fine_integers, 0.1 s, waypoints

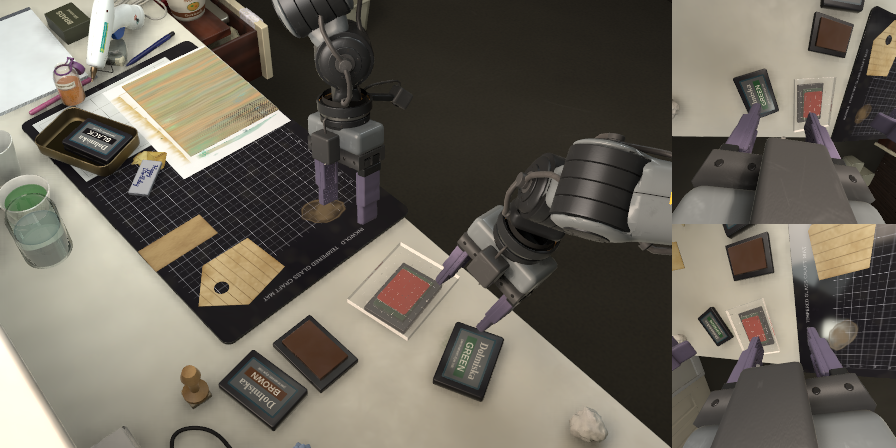R 441 -102 122, 19 26 -95, 12 -96 -24, 64. L 424 111 122, 22 -25 -94, 1 -97 26, 64. Base. Camera 866 429 884, -39 -51 -76, -78 62 -2
44124,-10155,12200,-28703,-1374,-3003,6445,42391,11080,12174,28619,595,3239,6424,0,0,0

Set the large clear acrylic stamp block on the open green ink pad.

43996,-10629,12771,-28664,-1237,-3317,6445,42536,11521,12742,28596,357,3574,6423,3,-21,-1
